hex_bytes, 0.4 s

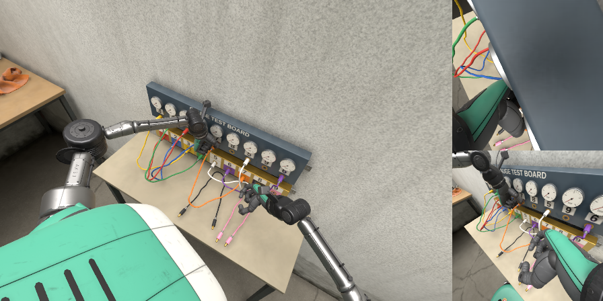R 103 705 350, -66 75 -6, 10 16 98, 15, tips 17 26 106, 17 68 108, 6 43 74, -10 40 66, -21 39 60. L 22 750 619, 73 68 -6, 61 -70 -37, 0, tips 16 -38 104, 18 -62 107, 6 -45 63, -10 -44 55, -22 -42 51. Base. Camera 967, 7 77 63, 100 -8 0

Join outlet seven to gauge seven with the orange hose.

800800800800800800D7E800800800800800800800800800800800800800800800850819818800800800FFF7F77F57EE800800800800800800800800800800800800800800800
